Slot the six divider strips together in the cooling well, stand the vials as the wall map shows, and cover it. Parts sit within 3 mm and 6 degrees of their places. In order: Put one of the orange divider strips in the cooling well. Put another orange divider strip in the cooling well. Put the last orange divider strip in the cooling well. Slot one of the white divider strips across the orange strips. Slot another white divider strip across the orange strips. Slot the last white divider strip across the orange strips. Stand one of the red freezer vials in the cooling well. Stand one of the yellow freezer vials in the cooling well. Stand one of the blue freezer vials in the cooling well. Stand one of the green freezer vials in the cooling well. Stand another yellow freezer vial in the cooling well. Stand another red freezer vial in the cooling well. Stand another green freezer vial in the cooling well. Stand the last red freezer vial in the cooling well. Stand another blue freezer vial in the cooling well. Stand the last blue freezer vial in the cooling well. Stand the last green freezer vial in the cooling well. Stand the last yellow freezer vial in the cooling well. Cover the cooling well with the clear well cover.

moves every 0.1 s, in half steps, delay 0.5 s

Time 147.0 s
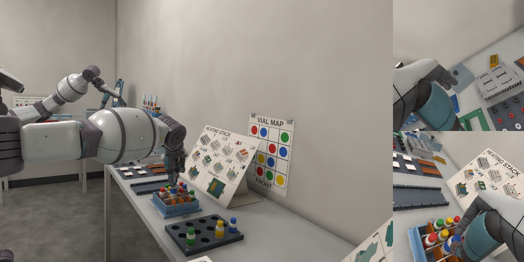C509 R486586479500600510531491595004t522540653i525573655m509556578e406529365 L377539647500600500416500445119t522514652i530370654m506370654e261546656

R500502500t500499500i500501500
R500502500
Rt500499500
Rt500499500i500501500
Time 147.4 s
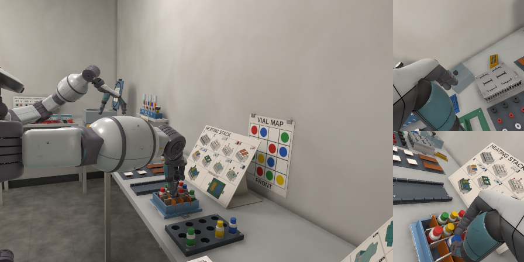C509 R486592479500599510531490594004t522540653i525573655m509556578e406530365 L377539647500600500416500445119t522514652i530370654m506370654e261546656

Rt500497500i500503500
Rt500496500i499504500
Rt500497500i499504500m500499502
R500498500t500499500i499504500m500498508
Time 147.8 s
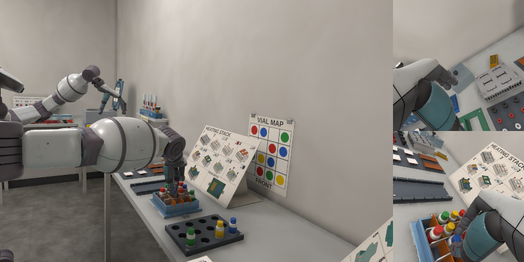C509 R486592479500599510531490594007t522538653i525575655m509556578e406530365 L377539647500600500416500445119t522514652i530370654m506370654e261546656

R501488497m500498509
R505474496m500500506
R517458486m500500503
R532450473m500500503
